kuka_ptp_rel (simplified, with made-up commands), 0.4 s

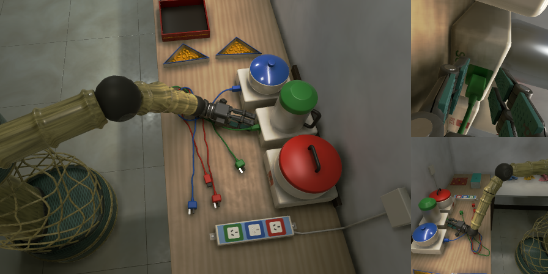R joints 96 -7 17 68 -136 -76 -121, 1015 -128 53, 82 -57 -9, 7 -6 100, 39. Torso joints 698. Camera 661 -609 1092, 14 41 -90, 95 -32 1

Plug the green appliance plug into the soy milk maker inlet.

PTP_REL {A1 0.68, A2 -0.04, A3 0.97, A4 1.36, A5 -0.08, A6 -1.17, A7 -0.15}
SET_torso({t1 -5.7})
